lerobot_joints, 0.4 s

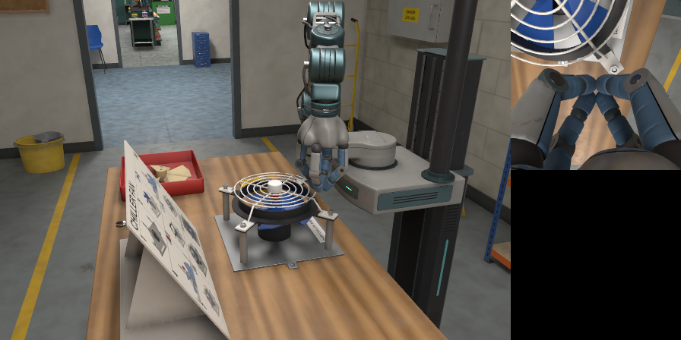R joints 12 -81 9 101 0 69 -74, 354 301 184, 0 0 -100, -79 61 0, 6, tips 0 -12 157, 13 0 158, 0 13 158, -13 0 158. Torso joints 597. Base. Camera 723 1159 597, -23 -90 -38, -97 25 -1
{"j1.pos": 11.9, "j2.pos": -80.6, "j3.pos": 9.3, "j4.pos": 101.1, "j5.pos": 0.3, "j6.pos": 69.4, "j7.pos": -73.7, "grip.pos": 4, "thumb_x.pos": 0.0, "thumb_y.pos": -12.3, "thumb_z.pos": 157.5, "index_x.pos": 12.8, "index_y.pos": 0.0, "index_z.pos": 157.6, "middle_x.pos": 0.0, "middle_y.pos": 12.6, "middle_z.pos": 157.6, "ring_x.pos": -12.7, "ring_y.pos": 0.0, "ring_z.pos": 157.5, "t1.pos": 597.3, "forward.pos": 0.0, "left.pos": 0.0, "turn_left.pos": 0.0}

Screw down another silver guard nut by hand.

{"j1.pos": 12.0, "j2.pos": -84.5, "j3.pos": 9.0, "j4.pos": 105.6, "j5.pos": -0.3, "j6.pos": 65.4, "j7.pos": -124.1, "grip.pos": 3, "thumb_x.pos": 0.0, "thumb_y.pos": -12.1, "thumb_z.pos": 156.6, "index_x.pos": 12.4, "index_y.pos": 0.0, "index_z.pos": 156.9, "middle_x.pos": 0.0, "middle_y.pos": 11.3, "middle_z.pos": 157.5, "ring_x.pos": -11.4, "ring_y.pos": 0.0, "ring_z.pos": 157.1, "t1.pos": 597.3, "forward.pos": 0.0, "left.pos": 0.0, "turn_left.pos": 0.0}
